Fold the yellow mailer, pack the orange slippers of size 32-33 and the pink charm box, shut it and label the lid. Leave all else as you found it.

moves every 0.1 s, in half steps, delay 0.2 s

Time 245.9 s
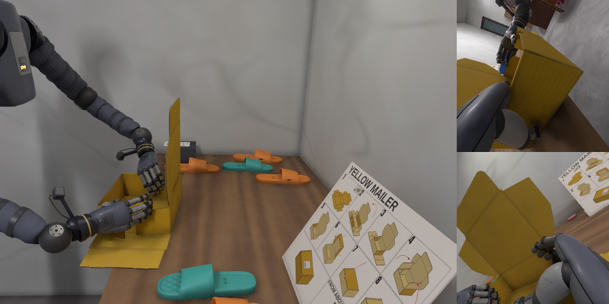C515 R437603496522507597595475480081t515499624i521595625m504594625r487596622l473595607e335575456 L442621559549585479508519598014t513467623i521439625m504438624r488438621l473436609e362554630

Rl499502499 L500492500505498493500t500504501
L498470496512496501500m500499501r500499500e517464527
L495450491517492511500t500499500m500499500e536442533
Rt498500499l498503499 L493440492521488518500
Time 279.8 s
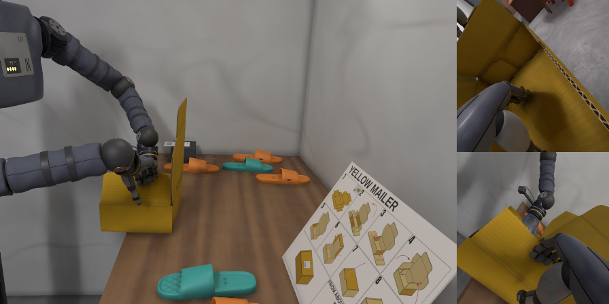C515 R445593491516593534492466594057t515510625i521581625m504583625r488584622l472585609e370563424 L440623538517599498497502600096t515512622i521395624m504394626r488393622l472395602e399542625

R499560532i500505500 Lm500500499
R501558518i500505500
R501550506i500496500m500496500r500496500l500496500
R499542498493500499500t501500500i500495500m500495500r500495500l500495500
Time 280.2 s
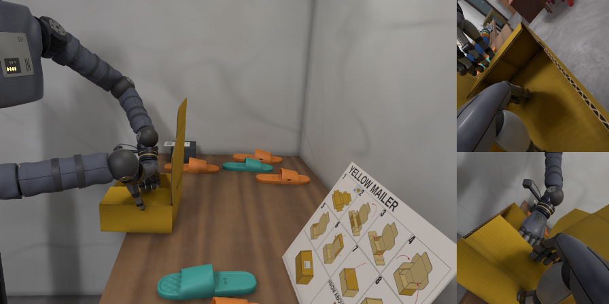C515 R445603501516592535492466594058t515510625i521582625m504584625r488584622l472585609e371567431 L440623538517599498497502600096t515512622i521394624m504394626r488393622l472395602e399542625

R500534496484502500500i500500501m500495500r500495500l500495500
R500522496477504499500i500502500m500495500r500495500l500495500
R501514497472506499500t500508500i500496500m500499500r500496500l500497500 Lm501500501
R501510497470506500500 Li500501500
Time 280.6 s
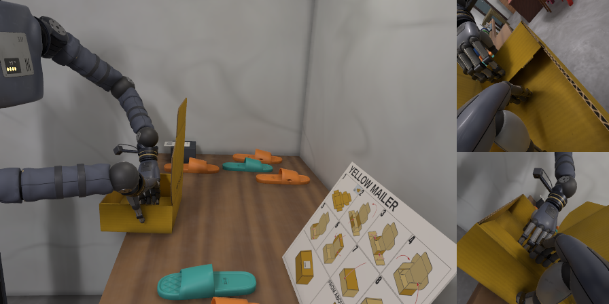C515 R444613501516595528493473596058t515508624i521583626m504579625r488579622l472580609e371567433 L440623538516599499497502600096t515512622i521394624m504394625r488393622l472395602e399542625

R500508500469506501500
R500508500468506499500t500506500i500494500m500496500r500496500l500497500 Lt502496500
R500506500468506499500t500505499i500493499l500496500
R501504497470504498500t500505499i500494499m500495499r500496500l500496500
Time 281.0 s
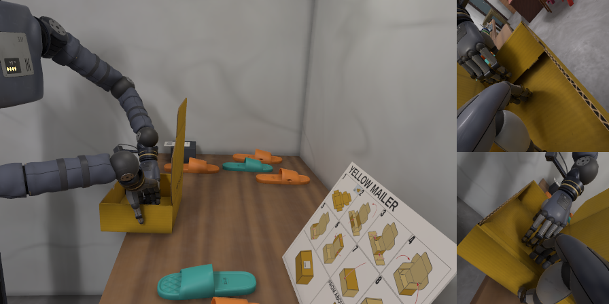C515 R444614500517598505498495600049t515515625i521580626m504579625r488576622l472577609e373566433 L440623538517599499497502600096t515512622i521395624m504394625r488393622l472395602e399542625

R503504496471504497500t500505499i500494499m500495499r500496500l500496500 Lt502495501
R502502495474504498500
R501502493478504501500t500503500i500495500m500496500r500497500l501498500 Lt503496501
R501502493482504501500t500503500i500495500m500496500l501498500
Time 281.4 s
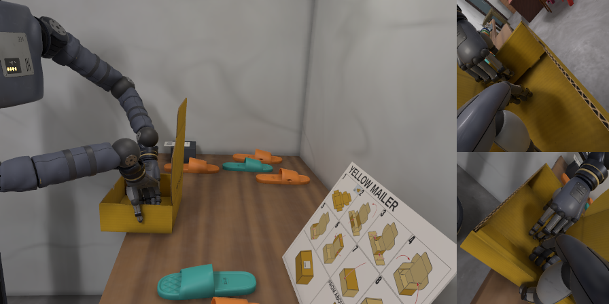C515 R444615499518597483501517599039t515521624i521575625m504574625r488570622l472572609e377565435 L440623538516599499497502600096t515512622i521395624m504393625r488393622l472395602e399542625

R502502495489502501500i500495500m500496500r500498500l500498500 Lm500501500
Rt500503500i500494500m500495500r500497500l500497500
R503502496r500497500l500497500
R503502496500500500500t500503500i500494499m500495499r500497500l500497500
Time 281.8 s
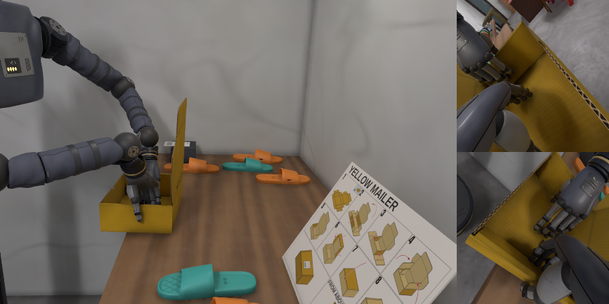C515 R444615498517595472503527596034t515524624i521573625m504572625r488568622l473570609e379564436 L440623538516599499497502600096t515512622i521395624m504393625r488393622l472395602e399542625

Rt500503500i500494499m500495499r500496500l500497500
R502500499t500503499i500494499m500495499l500497500 L502500499500500500500i500499500
Rt500503499r500498499 Lm500502501
Rt500505499i500495499r500498499l500498500
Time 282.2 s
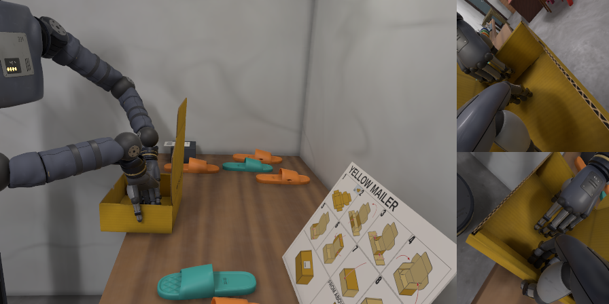C515 R444615497517594472503528596027t516527624i521569625m504569625r488565622l472566609e379564436 L440623538516599499497502600096t515512622i521395624m504393625r488393622l472395602e399542625

Rt500507499r500498499
Rt500508499m500497500 L498502501i500501500
Rt501510498i500495499l500499500
Rt501511497i500494499m500496499 Lm500501500
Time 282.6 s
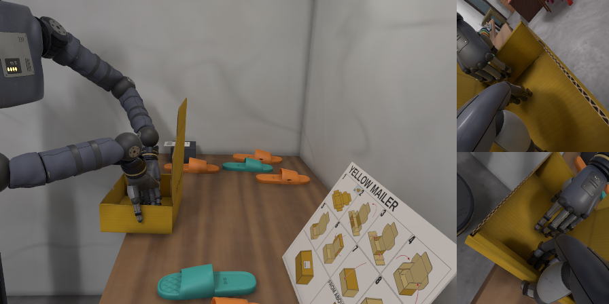C515 R444615497517595472503528596025t515526624i521567625m504566625r488562621l472563609e379564436 L440623538517599499497501600096t517510622i521394624m504394626r488393622l472395602e400542625

Rt501512497i500493499m500495499l500499500
Rt501513497l500499500 Lt501498501
Rt501515496i499493498m500494498
Rt501517496i499492498r500499500l500499500
Rt501518495i500491498m500493498 Lt500497500
R500502500500500500500 Lm500500499
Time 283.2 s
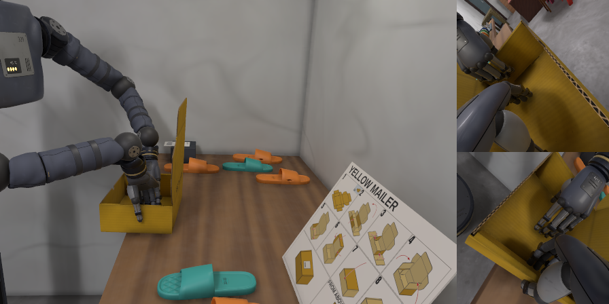C515 R444615497517595473503527596023t515528624i521565625m504566626r488562621l472561609e379564436 L440623538517599499497501600096t517510623i521395624m504395626r488393622l472395602e399542625

R503502496509500500500t502519494i500490497r500498499
R503502494518498499500t502521493m501492497 Lt501498501m500499500
R502504492522498499500t502523493i499488497m501491497l500498500
R502504492523496501500
R501504490524496503500t502522493i499487496m500491497
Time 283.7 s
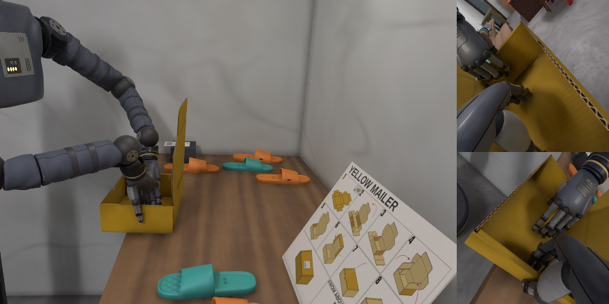C515 R444615497518597484502516599020t515530623i521564625m504564626r488561621l472560609e376565433 L440623538517599499497501600096t515510623i521395624m504394625r488393622l472395602e399542625

R503506489526496502500t502522492i499486495r500498499
R502506487525496500500t502522492i500485495m500490496r500497499
R502506487522496499500t503522492i500484495
R502506487523496501500t503522491i499483494m501489495r501496499 Lt502498500
